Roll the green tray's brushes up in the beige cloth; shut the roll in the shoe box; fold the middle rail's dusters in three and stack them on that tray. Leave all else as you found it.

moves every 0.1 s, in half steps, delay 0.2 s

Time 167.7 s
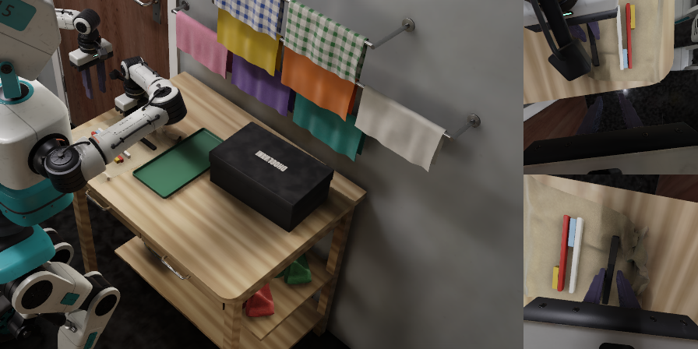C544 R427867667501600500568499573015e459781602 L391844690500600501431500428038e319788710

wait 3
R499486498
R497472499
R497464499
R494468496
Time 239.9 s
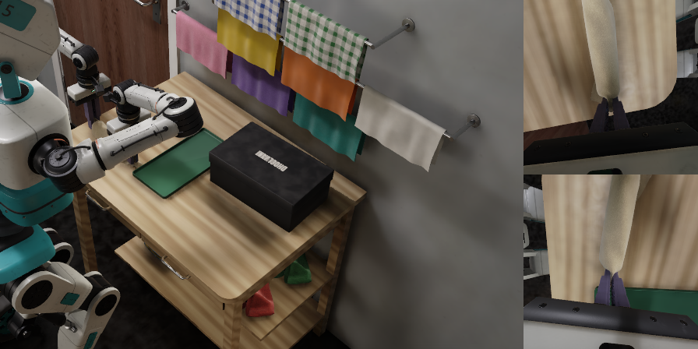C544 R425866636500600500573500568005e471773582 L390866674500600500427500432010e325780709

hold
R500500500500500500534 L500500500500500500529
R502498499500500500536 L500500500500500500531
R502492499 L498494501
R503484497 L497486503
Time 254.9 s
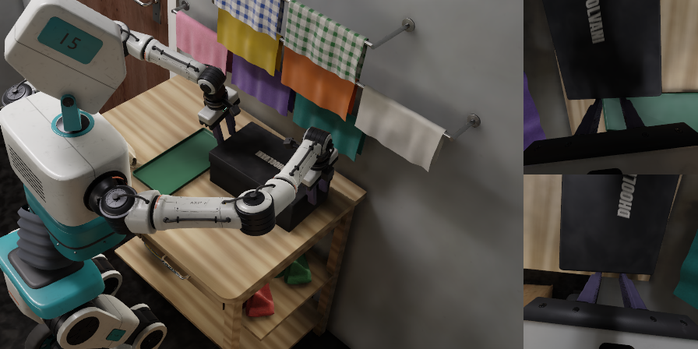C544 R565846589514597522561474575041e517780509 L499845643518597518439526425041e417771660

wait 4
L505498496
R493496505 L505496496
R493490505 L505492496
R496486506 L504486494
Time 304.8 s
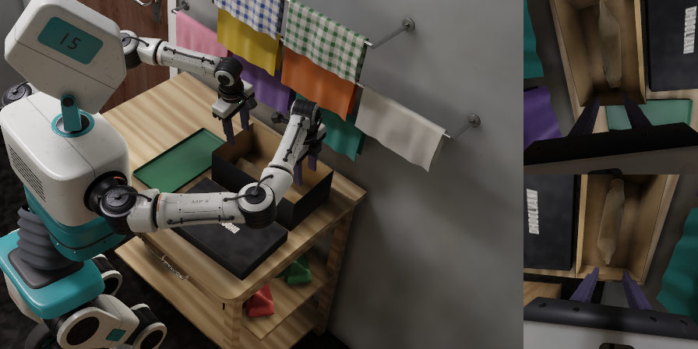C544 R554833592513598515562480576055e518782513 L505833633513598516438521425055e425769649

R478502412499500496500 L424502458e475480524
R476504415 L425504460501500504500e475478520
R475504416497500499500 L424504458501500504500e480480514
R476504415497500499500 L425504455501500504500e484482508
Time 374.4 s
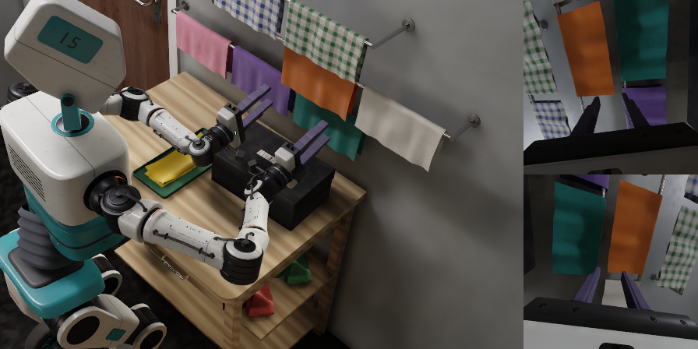C544 R566794603565469569478405477050e511792485 L527794639565471570520596521051e429815643

R508498505522500479500 L508500505524500478500
R504498505516500485500 L505500502516500485500
L502500499507502495500
hold
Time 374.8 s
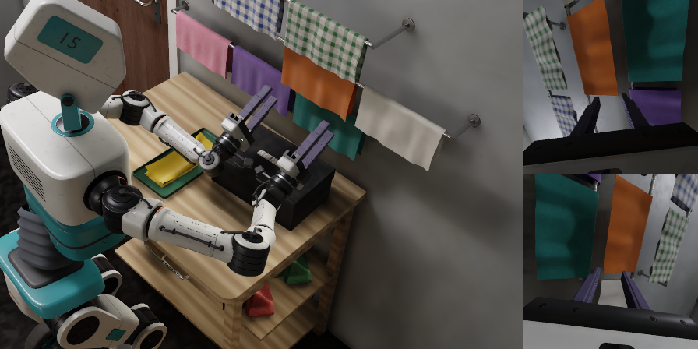C544 R567794604559450563466413464050e515797494 L529794640559451564534587536051e429817640

L499498503500500500500
hold
R507494506 L507494506
R514486514 L514488514
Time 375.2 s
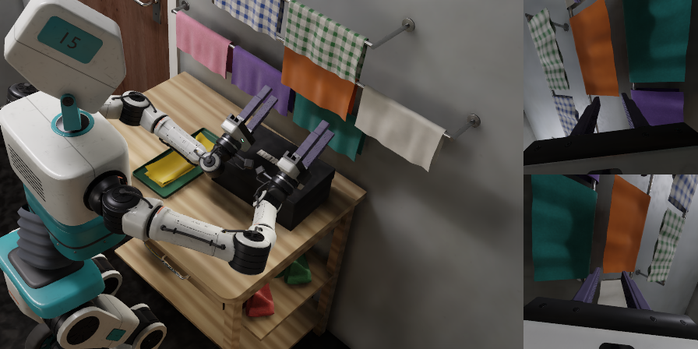C544 R567794604559449563465414463050e515797494 L529794640559450563534587537051e429817641

R520482518 L519484516
R522482518 L520484518
R520482518 L520482518
R520482518499500503500e506484515 L520482518
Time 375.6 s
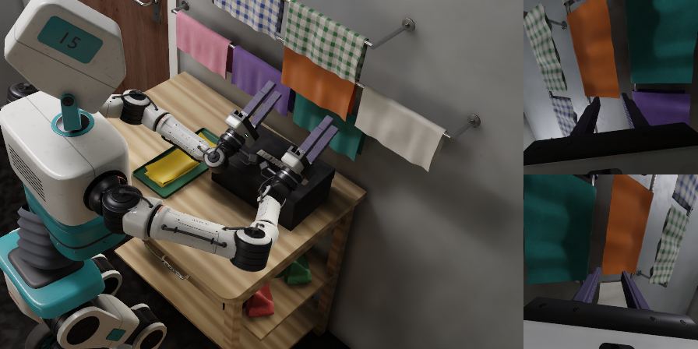C544 R571791608559449563465414463050e516796497 L533791643559450563534587537051e430815640

R520482518 L519482516
R518480519 L517484517
R515486511 L513488512
L507496506
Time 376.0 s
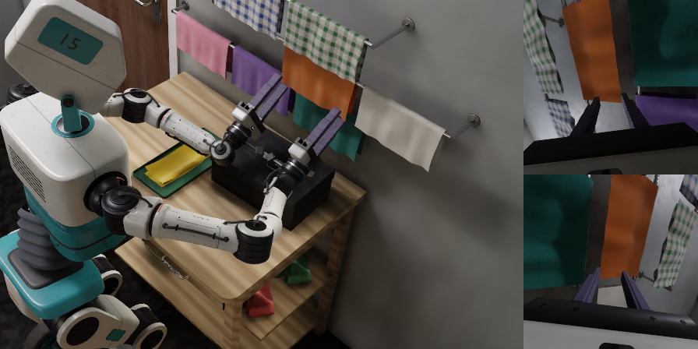C544 R575786612559450563466413464050e517794501 L537787647559450563534587537051e431813640

hold
hold
hold
hold
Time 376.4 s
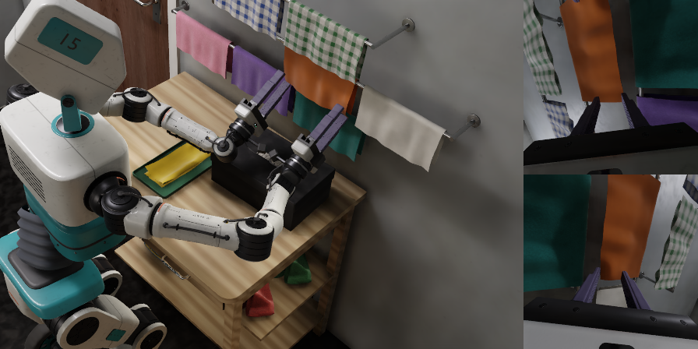C544 R576786612559450563466413464050e517793501 L538786648559450563534587537051e431812639

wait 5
R498506501 L497506499
R498514501502498499500 L497514497
R497516499 L499518496
R499516498 L499516498
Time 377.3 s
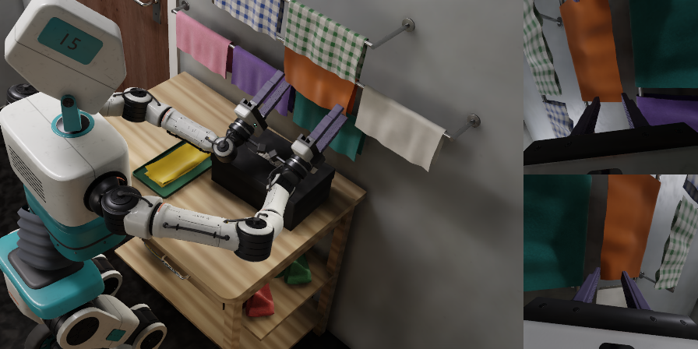C544 R576787612559450563466413464050e517794502 L537787648559450563534587537051e431813639

R497512499 L499510498
R498506501 L500506500
R501502502
hold
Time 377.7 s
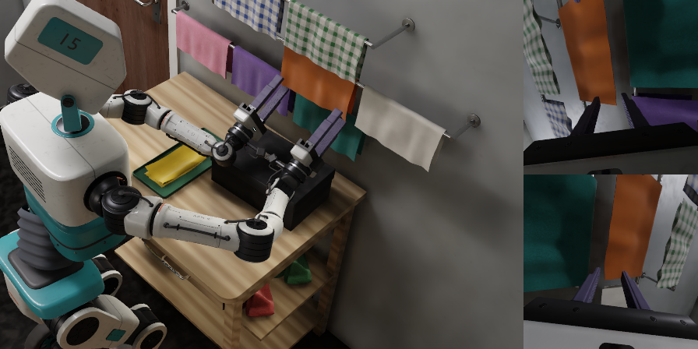C544 R575790612559450563466414463050e517795502 L537790647559450563534587537051e431814639

R503498501 L503498501
R503494501 L503494501
R501490502 L501490502
R500488500 L500488500
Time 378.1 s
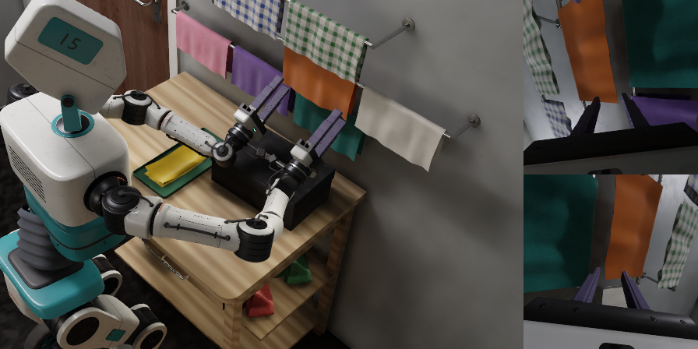C544 R576790612559450563466414463050e517795502 L537790647559450563534587537051e431814639

R499488498 L500490500
R500490500 L500492500e504488500
hold
L500498500
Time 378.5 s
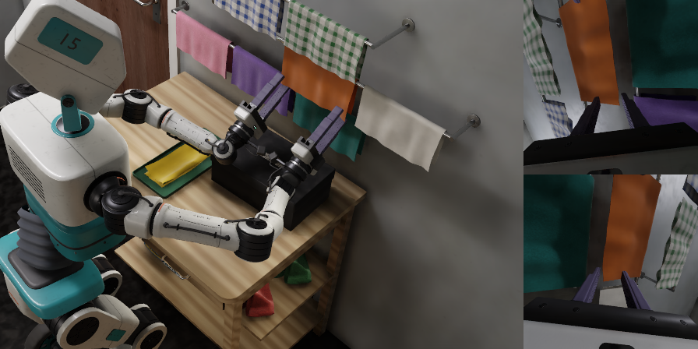C544 R576787612559450563466414463050e517794502 L537788647559450563534587537051e431812639

L500500500
hold
hold
hold
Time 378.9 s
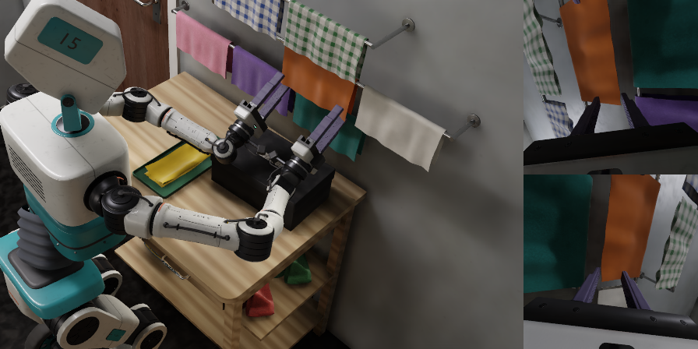C544 R576787612559450563466414463050e517794502 L537788648559450563534587537051e431812639

R502496499 L503496501499500498500
R502492499497502499491 L503492503499500498490
R502492499 L503490501
R500494500500500500477 L500494500500500500476
R499496498 L499498498
R497496497500500500490 L497498499500500500462
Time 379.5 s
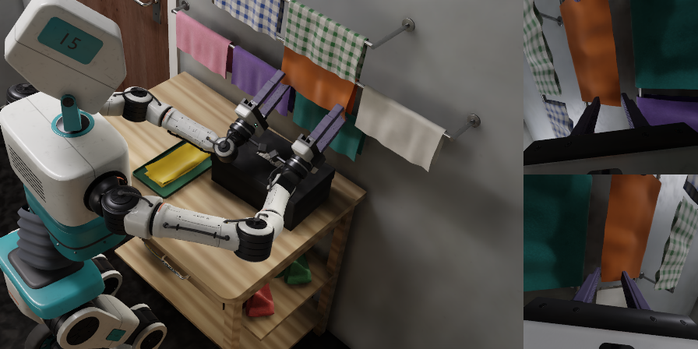C544 R576786612559450563465413464042e517794502 L538786648559450564535586536051e432811639

R497496497500500500490 L497498497
R497498497500500500490 L497498497500500500494
R495500498500500500492 L496498495500500500494
R494500496500500500494 L494500496500500500495
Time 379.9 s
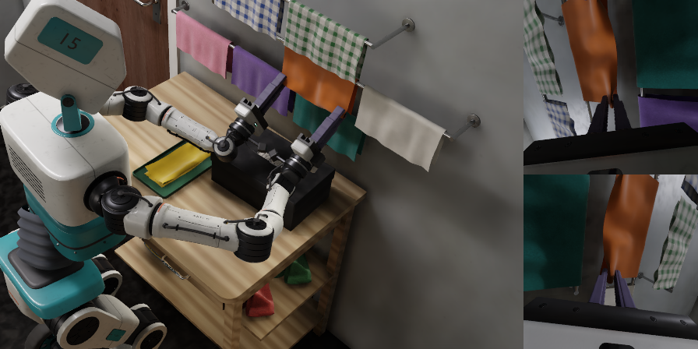C544 R576785612559450563466413464011e517793501 L537786647559450563535586536004e432811639

R496500495 L494500496
R496500495 L495500498
R496500495 L494500496
R493500494 L494500496
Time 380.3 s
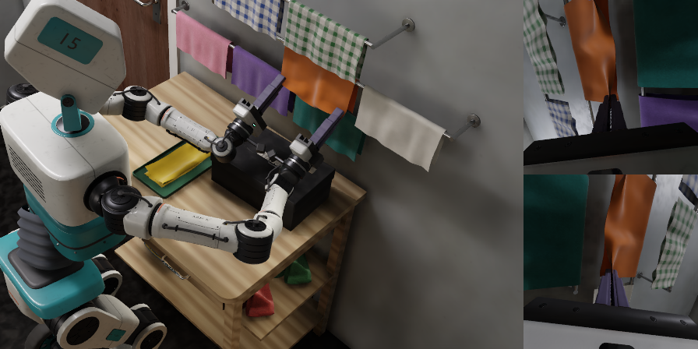C544 R575785611559450563466413464003e516793499 L536785646559450563535587536002e431811640

R493500494 L495500493
R494500496 L495500493
R497500497
hold
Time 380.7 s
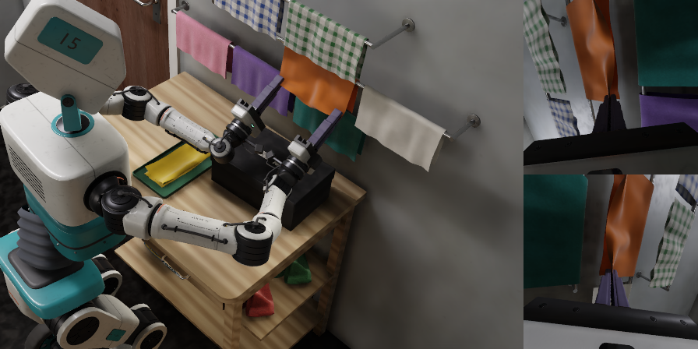C544 R573785610559450563466413464003e516794498 L535785645559450563535587536002e431812640

hold
hold
hold
Le503488501
Le509466501
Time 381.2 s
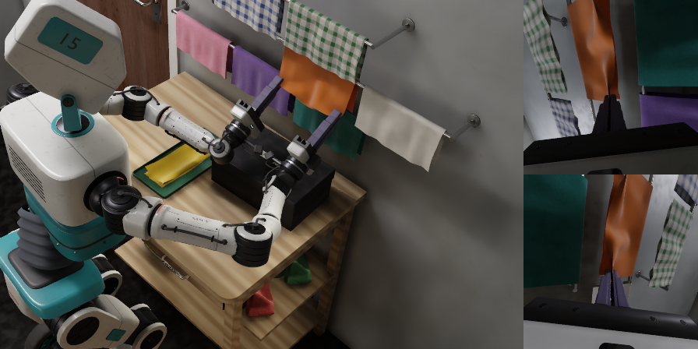C544 R573785609559450563466413464003e516794498 L535785645559450563535586536002e431812640

Le511452500
Le508450499
Le509450495
L500500500e512450487
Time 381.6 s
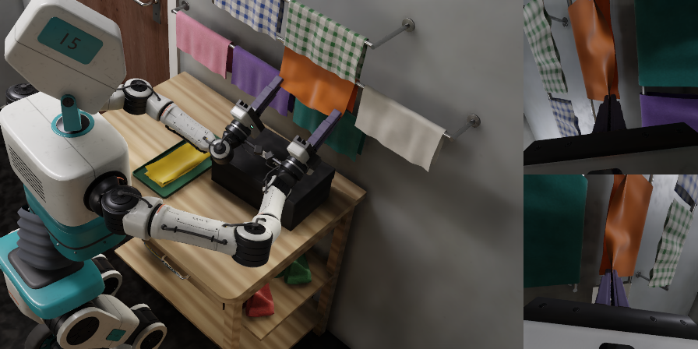C544 R573785609559450563466413464003e516793498 L535785645559449563535586537002e433803641

Re500494500 L500500500497498503500e510450486
R499498498492500507500 L497496499491498510500e504458499
R497498497485500516500 L495494498483500517500
R493498494480500520500 L495494498480500520500
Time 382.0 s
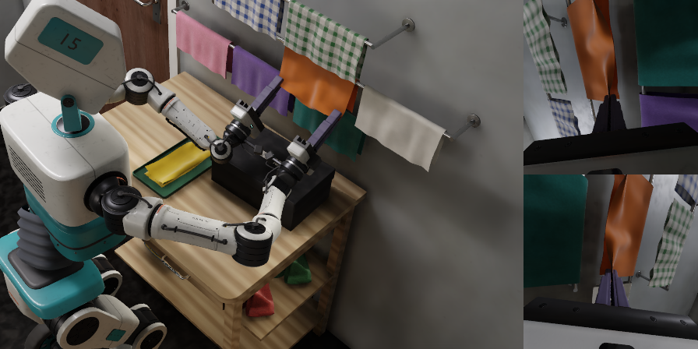C544 R573785609560453564467412466003e516792497 L535785645560453565532588535002e434793639

R493496494478500521500 L494494496480500520500
R493496492478500521500 L493494492479500519500
R490494491480500520500 L491494493477500519500e493470509
R488494492479500519500 L490494491477500519500
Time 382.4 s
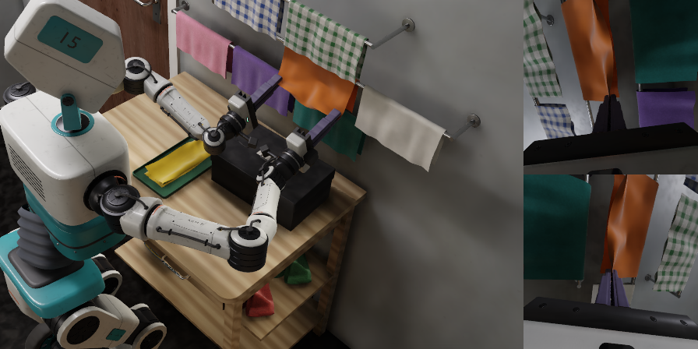C544 R572784608566473570482404480003e513787488 L533784644566473571518596520002e432787643

R488494492479500519500 L488492492480500520500
R488494490480500520500 L488492490480500520500
R487494488478500521500 L487494488479500519500
R486494486478500521500 L487492488479500519500e494472500
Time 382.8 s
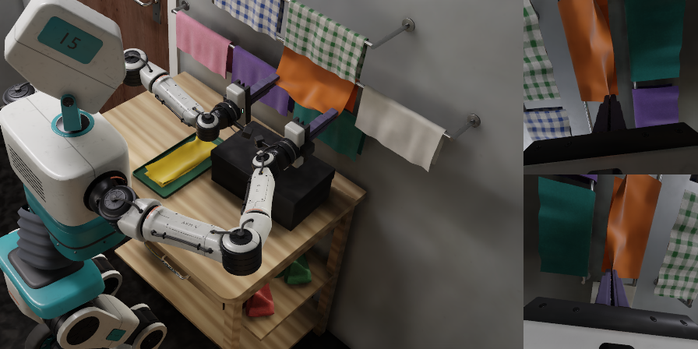C544 R569783606568494573496400496003e509782483 L531783642568495573503600504002e431782644

R484494487478500521500 L485492489480500520500e493466498
R484494487478502521500 L484492487478500521500
R484494487480502520500 L484494487477500519500
R482494486478500521500 L482492486479500519500
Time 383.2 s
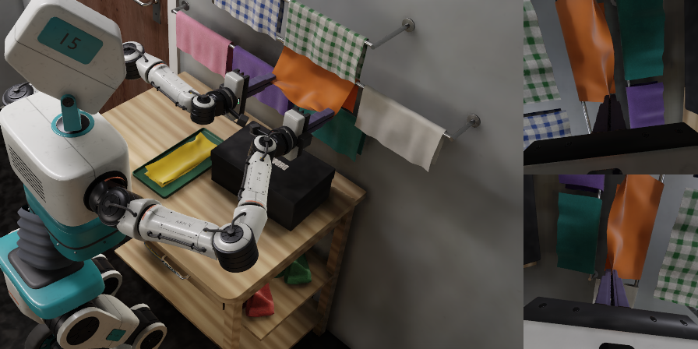C544 R566781603568516572511401512003e506774481 L528781639567517572488599488002e430776644

R481492484478500521500 L481490484480500520500
R477488483479500523500 L478488482478500521500
R473490480477500524500e496472512 L476488481476500522500
R471488479476500522500e499478515 L471486481476500522500e495464487
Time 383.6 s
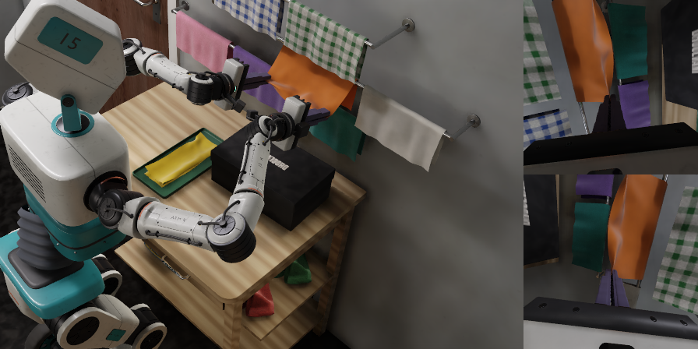C544 R561779599564537567526407527003e504766481 L523779635563538567474592472002e430772642

R470490477476500522500e498474518 L468486478478500521500e490454485
R467488476478502521500 L467488476480502520500e488456485
R466488477480502520500 L467488476480502520500e488460485
R466492479482500520500 L468490478481500518500e487462488
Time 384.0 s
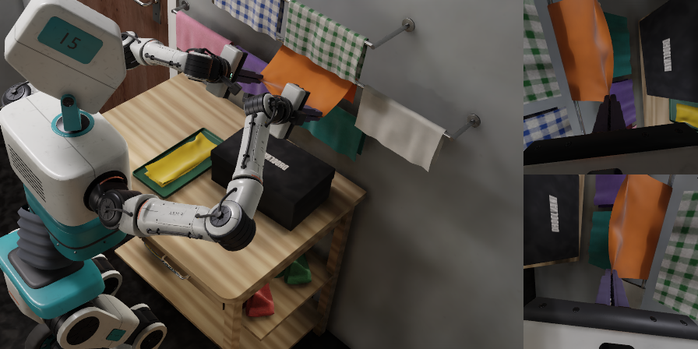C544 R555776594556558559540419542003e503761484 L517776630556558559460581458002e428764639

R468494478483500517500 L468494478483500517500e487464488
R467498476484502515500 L468498478484500515500e486470492
R466500477486502514500 L468500478486502514500e485472495
R465500475488502513500 L466500479488502513500e484474497
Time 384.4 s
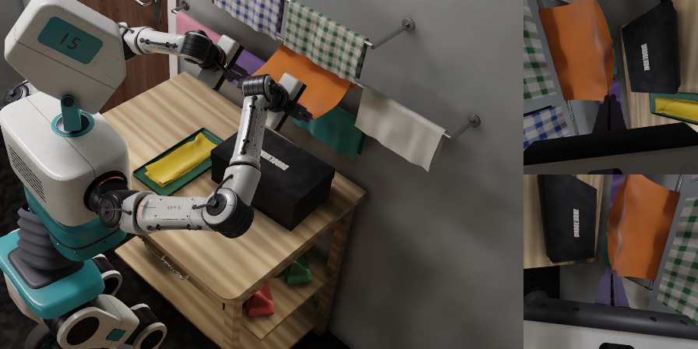C544 R547775589548572550550431552003e502755487 L510775625548572550450569448002e425756637

R462500474489502511500 L464500477488502513500e483474500
R459500471489504511500e497496499 L461500476488502513500e484476502
R457500471489504511500e503502501 L461500476488504513500e482476503
R458502473489504511500 L464500477487504511500e481478505
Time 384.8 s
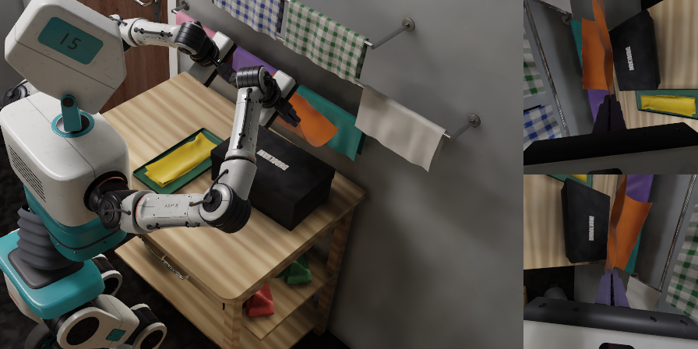C544 R539774583543580543556440556003e500753487 L502775620542580542443560443002e421750637

R456502474491504510500 L464500479487504511500e481478505
R457500476491506510500 L463500482489506511500e481478505
R459500477491506510500 L466500483491506510500e479480506
R463500482491506510500 L470500488493506509500e483484506
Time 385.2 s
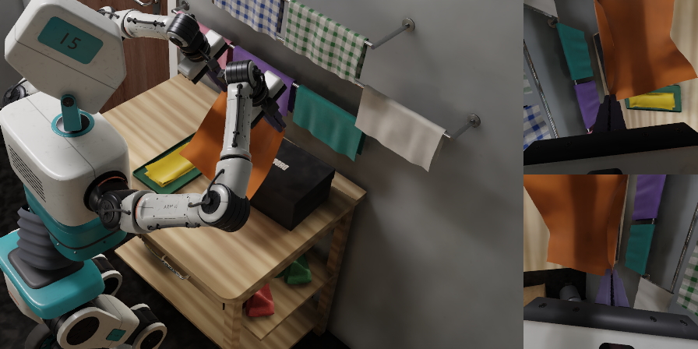C544 R530775577538585535563448558003e499752487 L494775616536587534437550441002e417745638

R466500485491506510500 L474500493493506509500e486488508
R470500490493506509500 L480500499495506508500e486490509
R473500495493506509500 L484500502494506507500e487494511
R484500497494504507500 L490500502497504503500e490496508
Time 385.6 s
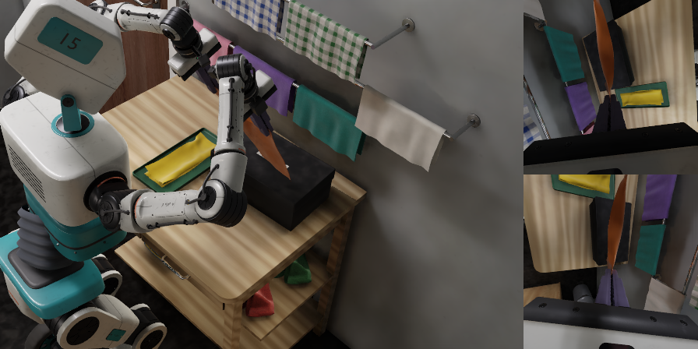C544 R522775574534590528568456558003e498749488 L488775614532590528431543442002e413742640

hold
hold
hold
hold
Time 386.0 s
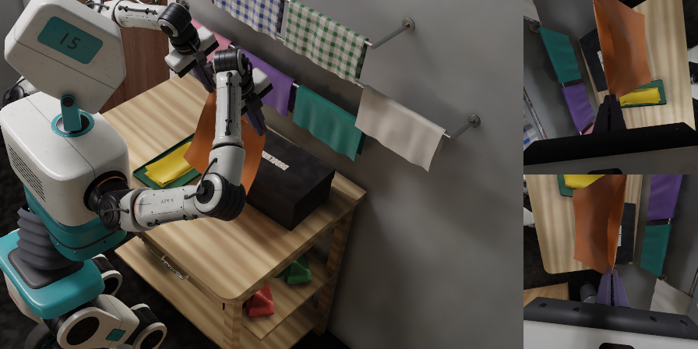C544 R520775573532591525571459558003e498748490 L487775614532591526429541442002e412742641

hold
hold
R488502502498506505500 L497502508499506503500
R477502507495512510500 L494502517498512505500e487500518
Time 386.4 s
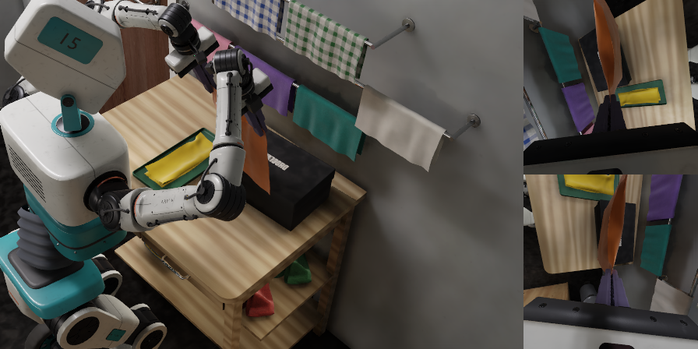C544 R520775573532591525571459558003e498748490 L487775614532591526429541442002e412742641

R471500509495514510500 L492502524498514505500e482496522
R466502506495516510500 L492502524498516505500e481498524
R462502508495520510500 L495502526500520504500e485504527
R459504511493522511500 L494504530500522506500e487510528
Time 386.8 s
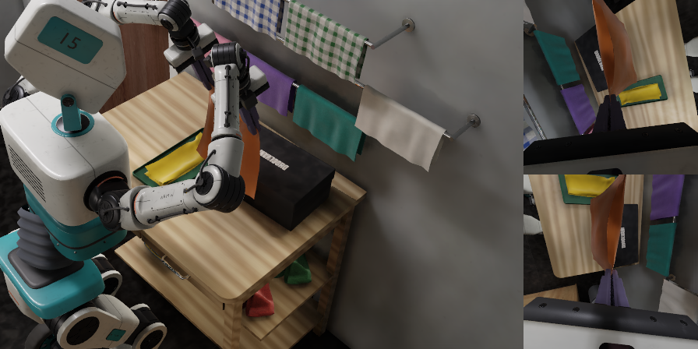C544 R514775575527594519579467551003e496744494 L486775618531593522422538449002e409742645

R456504512496524512500 L495504532502524506500
R454504513496524512500 L495504532503526503500
R452504514498526511500 L497504531503526503500
R451504516498528511500 L497506533502526506500
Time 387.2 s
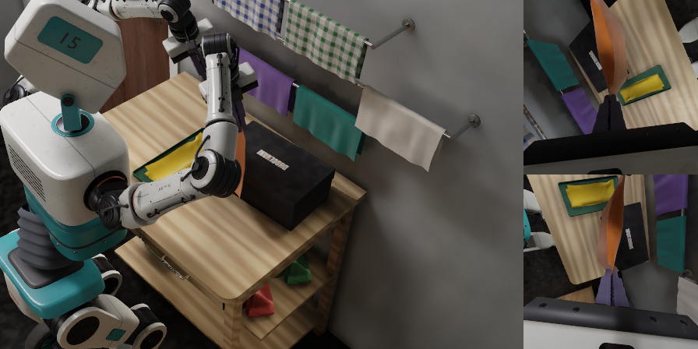C544 R505776577522597512589475537003e494739500 L484776625531593517413535465002e406744651

R451506516498528511500 L499506532504528505500
R451506518498526511500 L501506530503528503500
R451506518500526511500e481480522 L500504528503526503500
R454506520502526510500 L501506525505526502500
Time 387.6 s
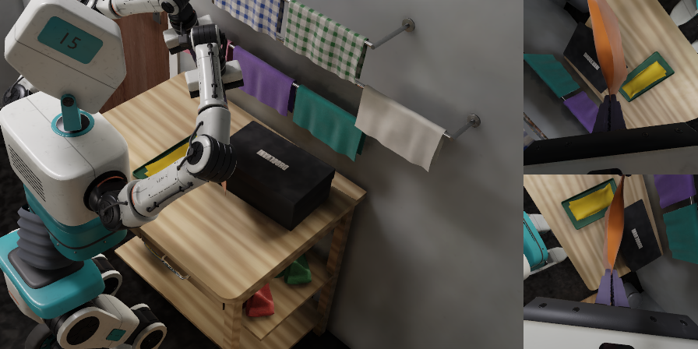C544 R494777581516599506597483518003e491734506 L484777632531594513407533484002e405748657

R456506521502524510500 L502506523505526502500
R458506520500524511500e497494525 L504506522503524503500
R461506521500522511500e505500526 L503508520504522505500
R465508520502520510500e504500522 L504508518504522505500
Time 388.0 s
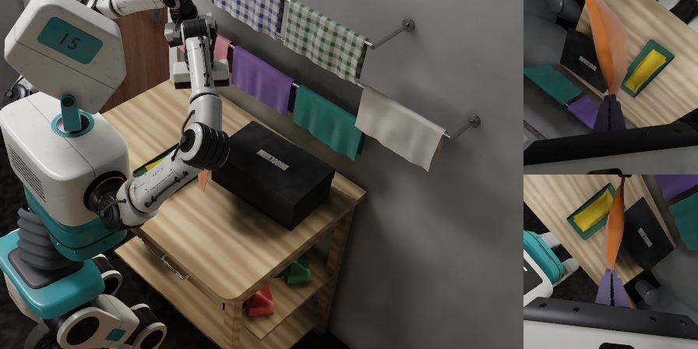C544 R484778585510599504600490499003e488731511 L484778637531595509405531503003e404750660

R467510519502522510500 L506508515503522503500
R465510522502522510500e501500521 L506510515503520503500
R468510523502520510500e508506522 L506512517503520503500
R469512525504520509500e506504521 L506514517503520503500
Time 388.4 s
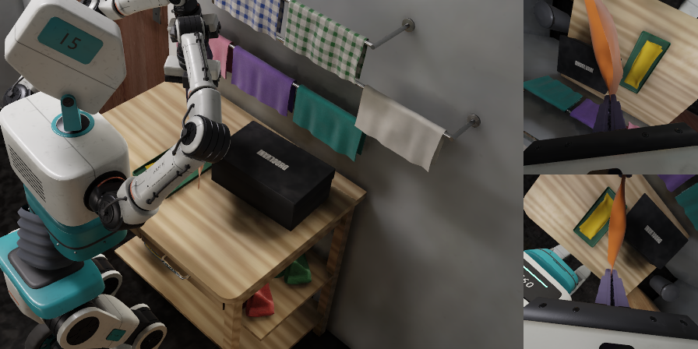C544 R476780589503600503598497482003e488731516 L485780641530595507406528520003e405753661

R471514526503520507500 L508514514503520503500
R471516526503520507500e503504520 L508514514505520502500
R471516526504520509500e510510522 L509518514505520502500
R474516527504520509500e508506521 L509518512503520503500
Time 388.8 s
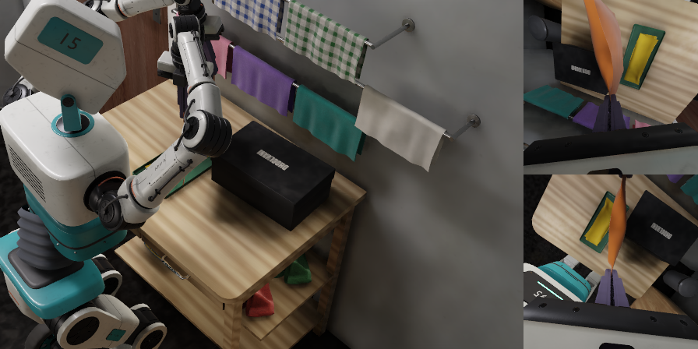C544 R470783595498600505595504468003e489732520 L487783644528596505410525535003e406755662

R476518528503520507500e503500518 L509518512503522503500
R476520528503522507500e505506519 L509518512504520500500
R476520528505520507500e510512522 L511520511504520500500
R479520529505520507500 L511520511503520503500
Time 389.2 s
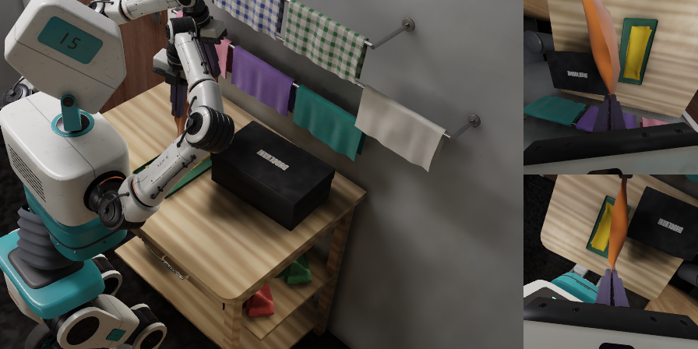C544 R464787601493599508588510453003e490733525 L489787647527596503416522549003e407758663

R480520531505520507500 L512520508503520503500
R482520530504520505500 L512522508505520502500
R483522530504520505500 L512522508505520502500
R485520529504518505500 L509520507504516500500
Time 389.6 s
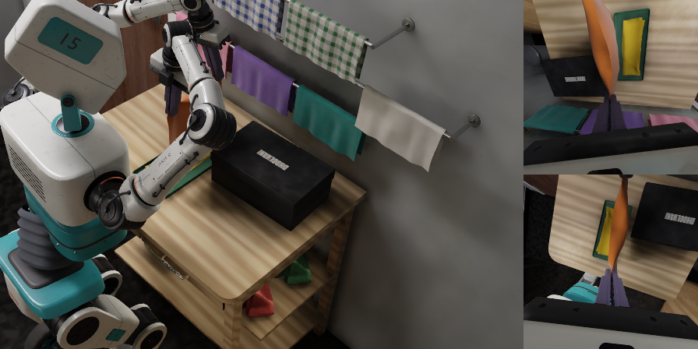C544 R460792607490599512579515441003e491734529 L491792649526597502424519562003e409760663

R490512519503510503500 L506514504502510499500
L501504502502504499500
R500500500
L502498499
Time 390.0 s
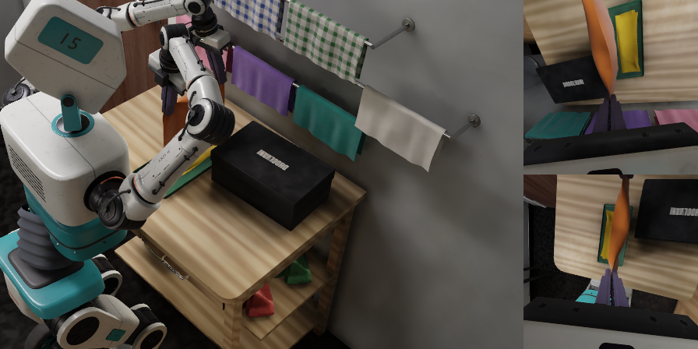C544 R457794611489598514574518435003e490734531 L493795650525597502429517568003e409762663

hold
hold
hold
hold
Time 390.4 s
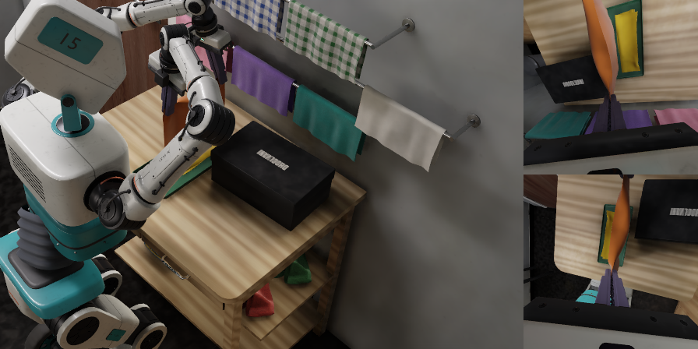C544 R458794611489598515574518435003e490734531 L493795650525597502429517568003e409762663

hold
hold
hold
hold
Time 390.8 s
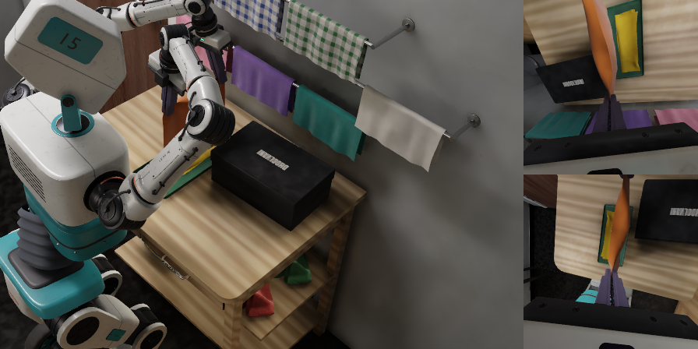C544 R458794611489598515574518435003e490734531 L493795650525597502429517568003e409762663

hold
hold
hold
hold
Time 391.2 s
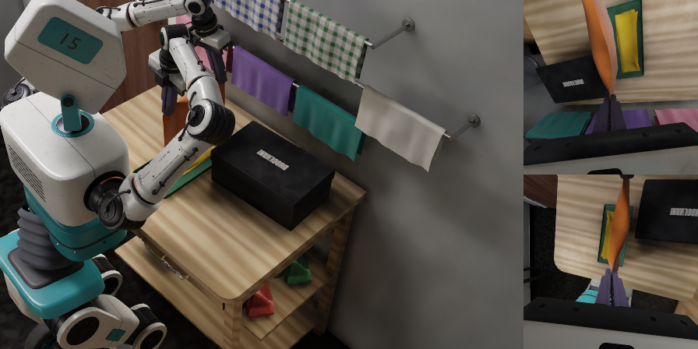C544 R458794611489598515574518435003e490734531 L493795650525597502429517568003e409762663

R504508494497502499500 L505510496501500504500e505494492
R508514488495502498500 L511518494502498506500
R508516488493500498500 L511520494504498505500
R507518491494500500500 L507520495504500505500
